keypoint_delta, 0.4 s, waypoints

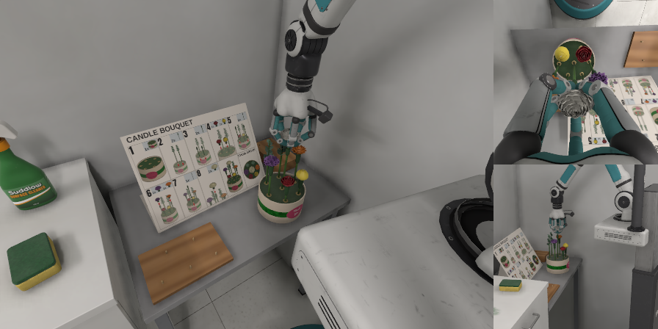R 124 359 554, 0 100 0, -92 0 39, 14, tips 0 -15 143, 8 -2 145, 8 11 142, -10 14 144, -14 -5 144. Camera 628, 1 62 78, 100 -2 0

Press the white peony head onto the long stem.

R500510500487500505513500495t500502498i486506490m496494495r507488492l512507492
